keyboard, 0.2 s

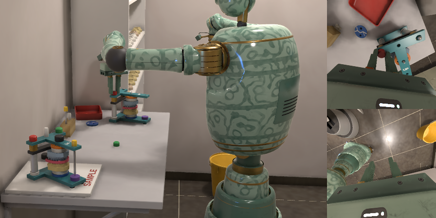R 260 445 2354, 0 100 -2, 16 2 99, 40. L -194 496 1985, 0 100 0, 82 0 57, 22. Base. Camera 1486, 1 28 96, 100 -3 0

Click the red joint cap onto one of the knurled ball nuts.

L> f5 w1 x22
